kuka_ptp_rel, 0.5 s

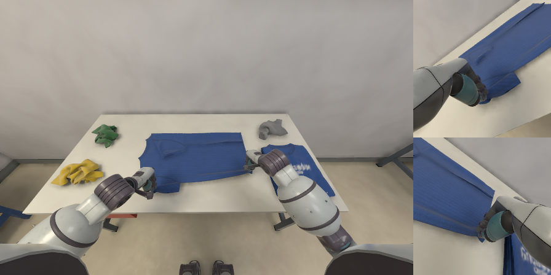R joints 6 35 -17 125 16 -78 32, 502 -236 855, -4 0 -100, 100 1 -4, 0, tips 19 50 154, 30 59 154, 5 65 155. L joints -12 48 -12 140 15 -74 43, 385 265 882, -3 0 -100, -100 -1 3, 0, tips 20 -49 153, 30 -58 153, 6 -62 154. Torso joints 564. Base. Head 0 48. Camera 112 0 1543, 67 0 -74, 0 -100 0

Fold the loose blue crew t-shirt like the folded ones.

R: GRIP(0.1)
